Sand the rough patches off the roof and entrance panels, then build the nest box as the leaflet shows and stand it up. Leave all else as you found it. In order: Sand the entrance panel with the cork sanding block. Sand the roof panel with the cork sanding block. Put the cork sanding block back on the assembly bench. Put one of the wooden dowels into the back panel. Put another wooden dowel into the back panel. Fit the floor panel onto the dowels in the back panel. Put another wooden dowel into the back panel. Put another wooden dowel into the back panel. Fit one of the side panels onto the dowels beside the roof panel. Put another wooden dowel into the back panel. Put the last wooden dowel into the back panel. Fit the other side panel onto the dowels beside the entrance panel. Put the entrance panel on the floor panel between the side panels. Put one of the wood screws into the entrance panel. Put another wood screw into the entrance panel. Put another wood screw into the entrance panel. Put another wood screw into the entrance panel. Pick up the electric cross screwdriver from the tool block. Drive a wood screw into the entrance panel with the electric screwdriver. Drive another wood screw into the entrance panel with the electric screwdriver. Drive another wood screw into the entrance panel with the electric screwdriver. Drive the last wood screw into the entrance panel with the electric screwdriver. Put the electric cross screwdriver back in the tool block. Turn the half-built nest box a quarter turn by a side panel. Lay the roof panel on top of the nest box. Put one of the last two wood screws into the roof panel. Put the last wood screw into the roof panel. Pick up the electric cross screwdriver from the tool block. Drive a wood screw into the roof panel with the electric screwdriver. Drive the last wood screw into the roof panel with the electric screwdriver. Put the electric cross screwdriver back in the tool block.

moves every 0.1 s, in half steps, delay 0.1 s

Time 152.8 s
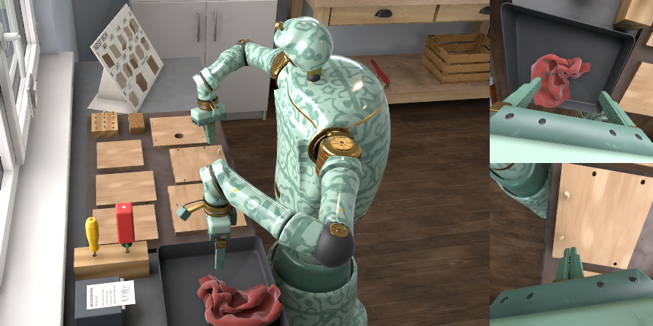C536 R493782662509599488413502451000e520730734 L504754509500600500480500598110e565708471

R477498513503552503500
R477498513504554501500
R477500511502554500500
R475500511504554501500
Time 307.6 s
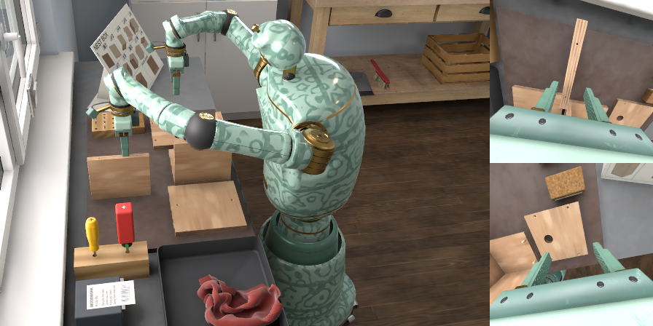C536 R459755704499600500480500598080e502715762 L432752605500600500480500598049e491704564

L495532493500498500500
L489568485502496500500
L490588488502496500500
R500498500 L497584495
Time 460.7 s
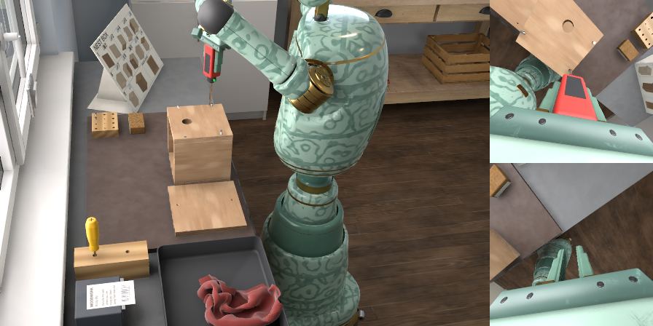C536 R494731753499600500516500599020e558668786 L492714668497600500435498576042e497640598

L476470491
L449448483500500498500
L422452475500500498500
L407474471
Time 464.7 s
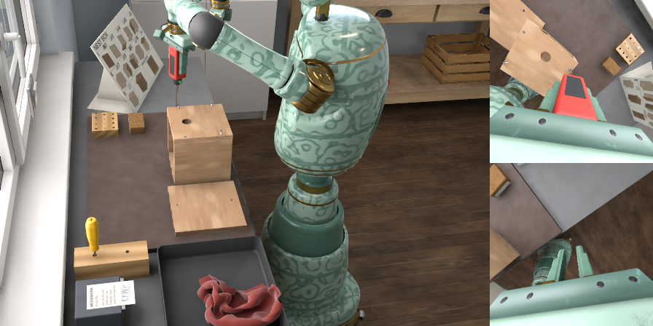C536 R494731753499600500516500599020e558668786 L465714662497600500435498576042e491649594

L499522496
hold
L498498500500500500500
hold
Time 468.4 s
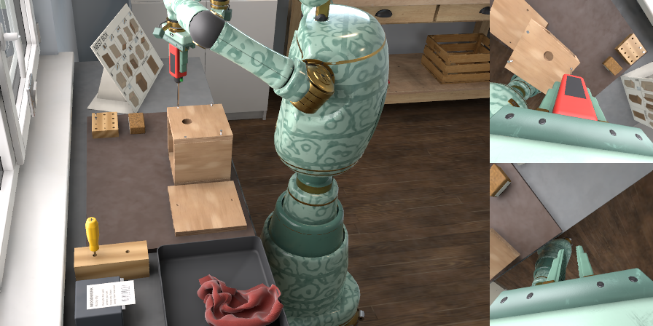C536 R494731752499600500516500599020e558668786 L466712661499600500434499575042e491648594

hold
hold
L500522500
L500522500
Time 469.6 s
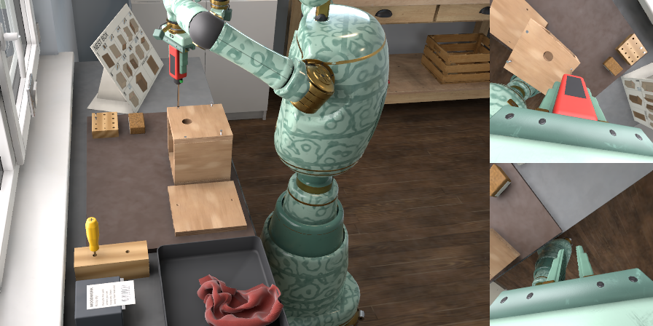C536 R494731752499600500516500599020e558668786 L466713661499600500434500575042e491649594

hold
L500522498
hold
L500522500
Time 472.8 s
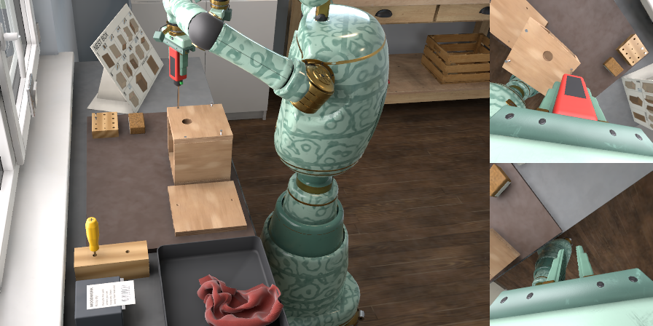C536 R494731752499600500516500599020e558668786 L466715661499600500434500575042e491649594

L500520498
hold
hold
hold
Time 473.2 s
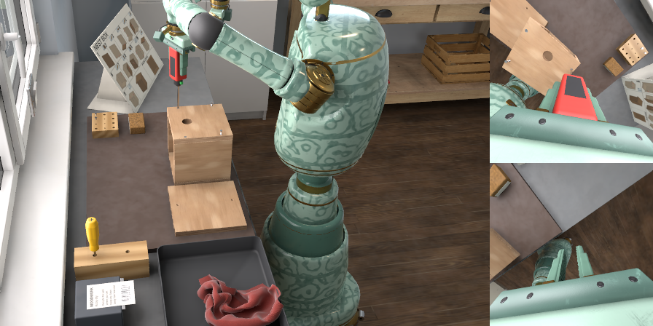C536 R494731752499600500516500599020e558668786 L466715661499600500434499575042e491649594

hold
hold
hold
hold
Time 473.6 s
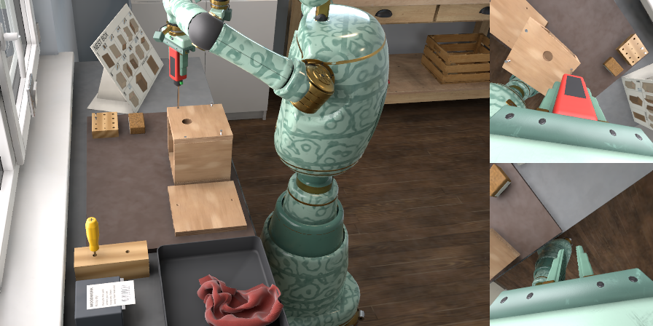C536 R494731752499600500516500599020e558668786 L466715661499600500434499575042e491649594

hold
hold
hold
hold
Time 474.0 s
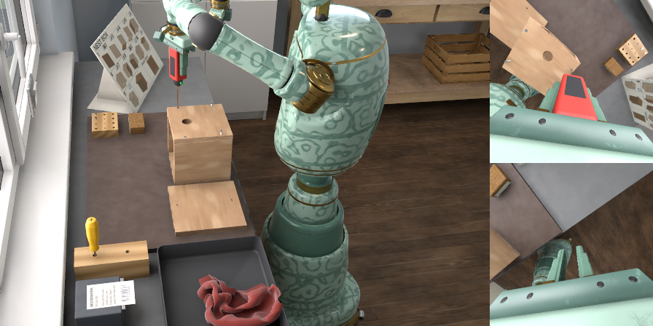C536 R494731752499600500516500599020e558668786 L466715661499600500434499575042e491649594

hold
hold
L500508498
L500498498
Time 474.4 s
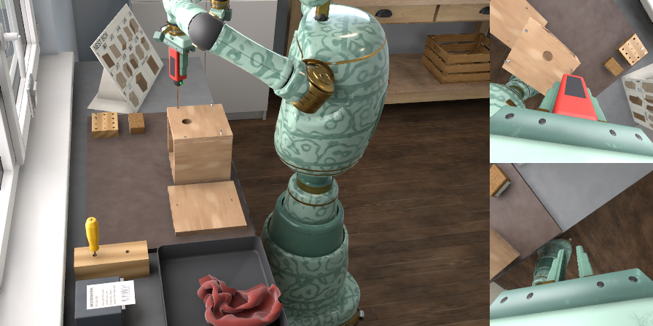C536 R494731752499600500516500599020e558668786 L466715661499600500434499575042e491649594

L500486500
L504474499
L525456504
L548446509
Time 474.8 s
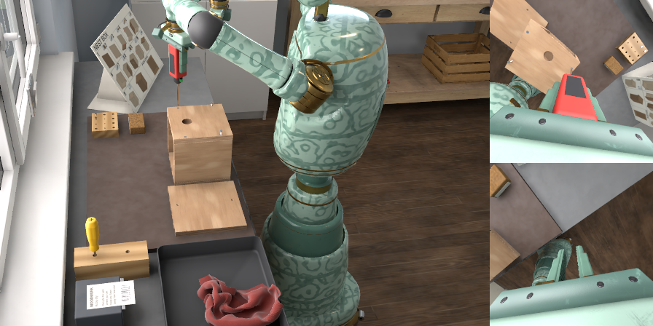C536 R493731753500600500516500599020e558668786 L466712661500600500435500576042e491648594

L573458515
L590480521
L596498522
L590502519
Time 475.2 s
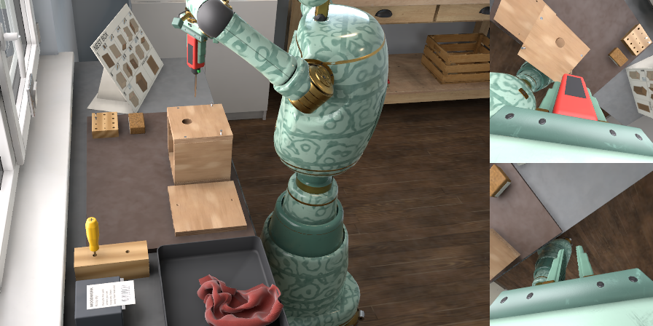C536 R494731753500600500516500599020e558668786 L484705665499600500435500576042e498639594

L558502512
hold
hold
hold
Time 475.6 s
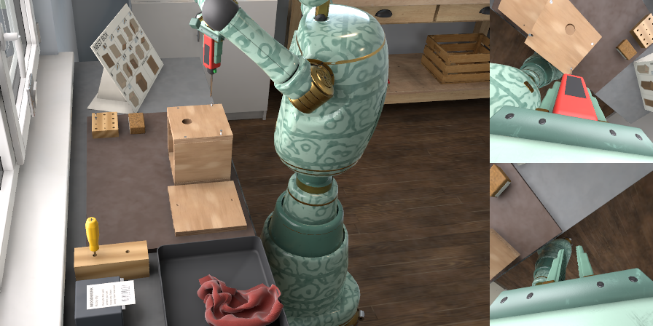C536 R493731753499600500516500599020e558668786 L491706666500600500435500576042e499637595

hold
L507512505500502500500
L509524509
L507526507
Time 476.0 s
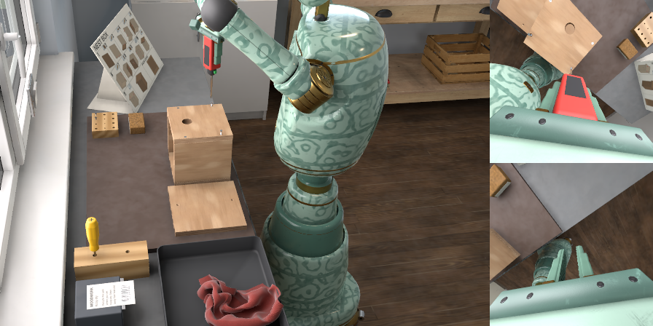C536 R494731752499600500516500599020e558668786 L492708667500600500436500577042e498638597

L504522501
L504518499
L502516498
L500518498498500500500
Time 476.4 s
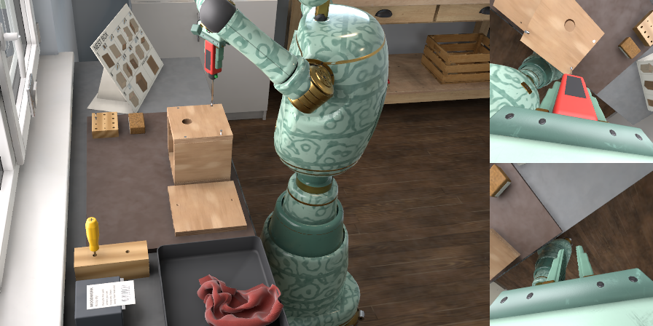C536 R494731752499600500516500599020e558668786 L493711668499600500436499577042e498639597

L500522500
L498498500500500500500
hold
hold
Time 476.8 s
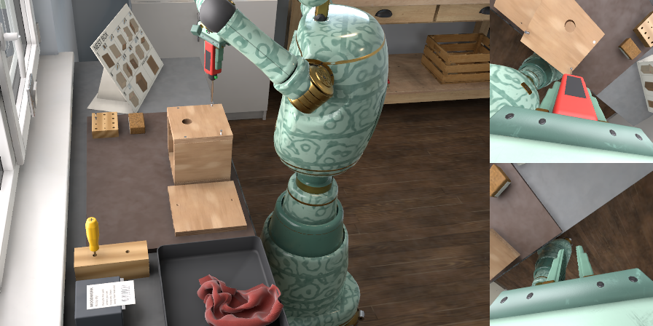C536 R493731753500600500516500599020e558668786 L493711668499600499435500576042e498639598

hold
hold
hold
L500500500
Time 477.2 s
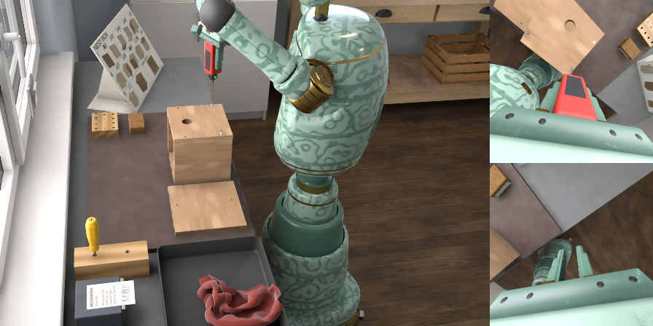C536 R494731753499600500516500599020e558668786 L493711668499600499435500576042e498639598

L500510500
L500520500
L500522498
hold
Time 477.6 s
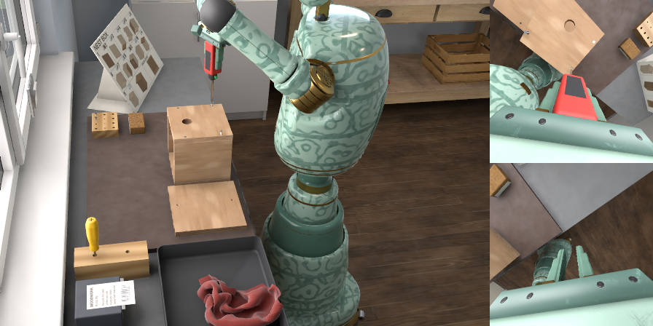C536 R494731752499600500516500599020e558668786 L493711668499600500435500576042e498639598

hold
hold
hold
hold
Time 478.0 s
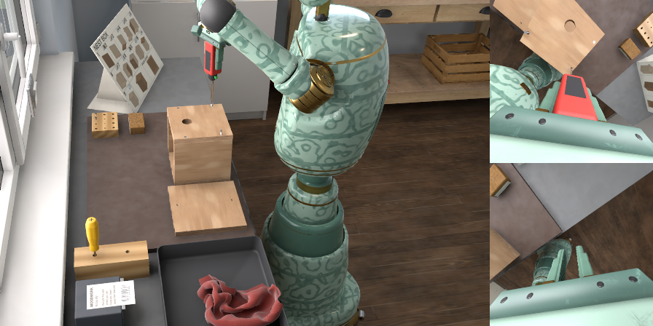C536 R494731752499600500516500599020e558668786 L493712667499600500435500576042e498639598

hold
hold
L498520500
L498522500
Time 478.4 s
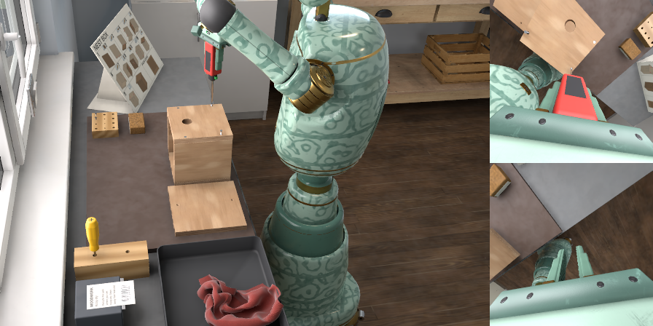C536 R494731752499600500516500599020e558668786 L493712668499600499435500576042e497639598

L498522500
L498522498
L498522498
hold
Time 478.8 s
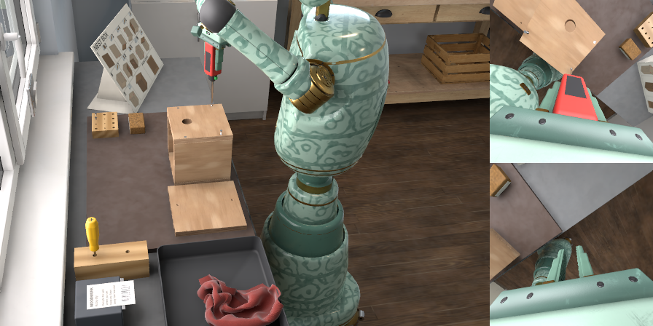C536 R494731752499600500516500599020e558668786 L493712668499600499435500576042e497639598

L498522500
hold
L498522500
hold
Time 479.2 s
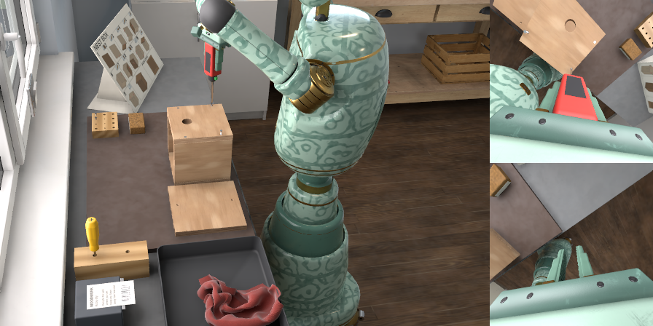C536 R494731752499600500516500599020e558668786 L493713668500600499435500576042e497640598

L500522498502502500500
hold
hold
L498520500
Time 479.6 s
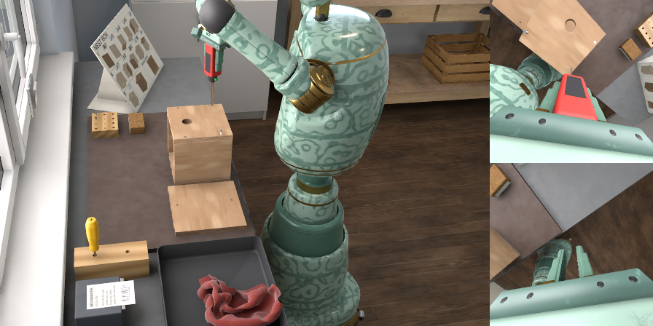C536 R494731752499600500516500599020e558668786 L493713667499600500435500576042e497640598

L498520500
L498520500
hold
L500520500
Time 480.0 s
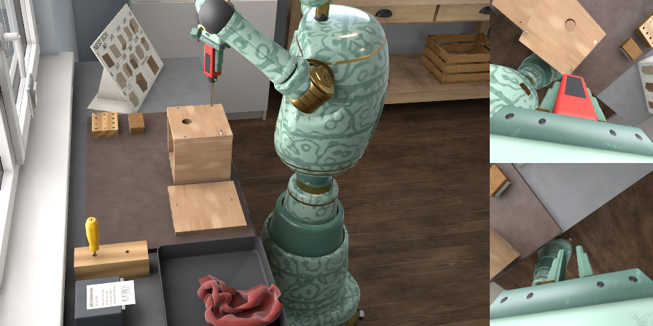C536 R494731752499600500516500599020e558668786 L493713667500600500435500576042e497640598

L500520500
hold
L498520500
hold
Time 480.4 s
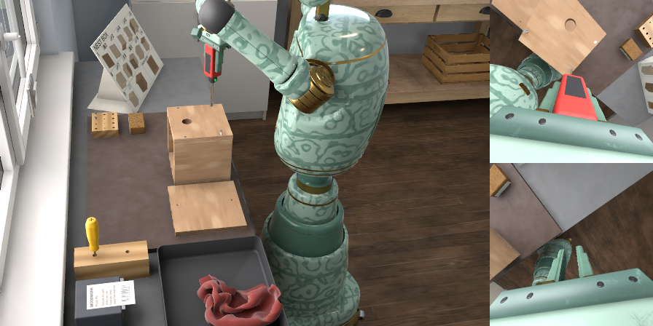C536 R494731752499600500516500599020e558668786 L493714667500600500435500576042e497640598

hold
L500520500
hold
hold
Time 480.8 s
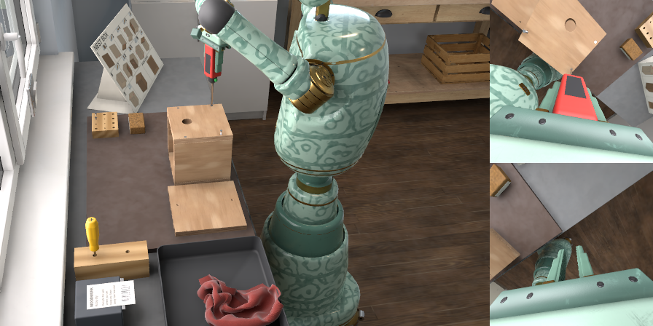C536 R494731752499600500516500599020e558668786 L493714667500600500435500576042e497640598

hold
hold
hold
L498518500
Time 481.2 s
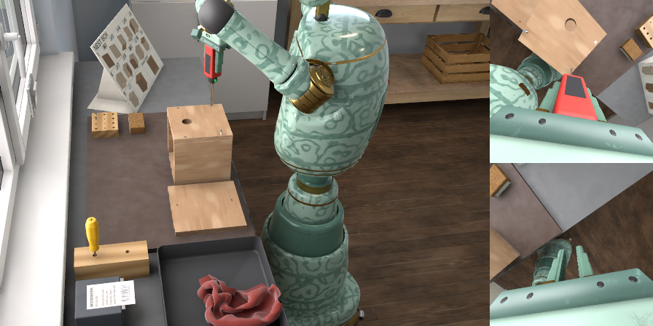C536 R494731752499600500516500599020e558668786 L493714667500600500435500576042e497640598

hold
hold
hold
L500518500
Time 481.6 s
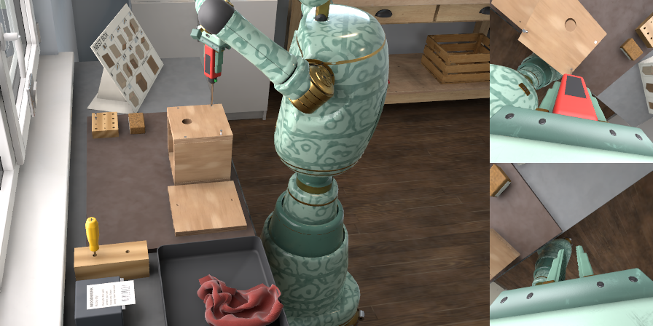C536 R494731752499600500516500599020e558668786 L492714668500600500435500576042e497640598

hold
hold
hold
hold
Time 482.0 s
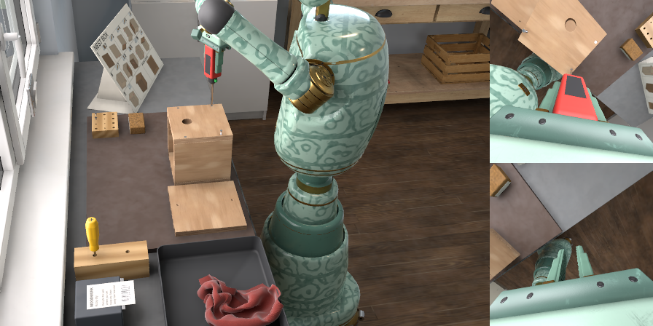C536 R494731752499600500516500599020e558668786 L493715668500600500434500576042e497640598

hold
hold
L498518500
hold
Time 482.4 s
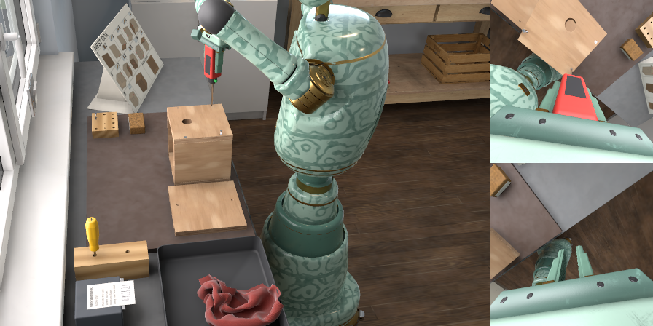C536 R494731752499600500516500599020e558668786 L493715667500600500434500576042e497640598

hold
hold
hold
L500518500
